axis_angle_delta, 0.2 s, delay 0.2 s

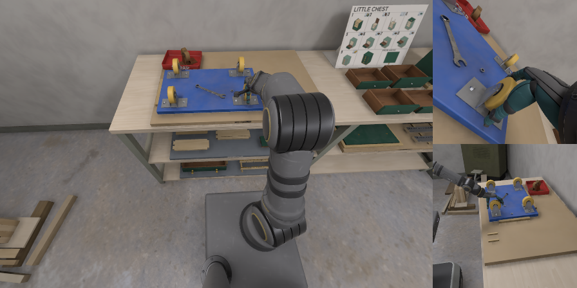R 592 -18 99, 23 -6 -97, 97 -3 23, 81, tips 13 -11 103, 18 89 104, 3 90 106. Base. Camera 9 155 592, 54 -3 -84, -5 -100 0

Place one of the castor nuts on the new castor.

position: 2.2 -2.0 5.3; rotation: 0.72 0.64 0.27 4.8; thumb: 0.0 0.0 0.0; index: 0.0 0.1 0.0; middle: 0.0 0.0 0.0
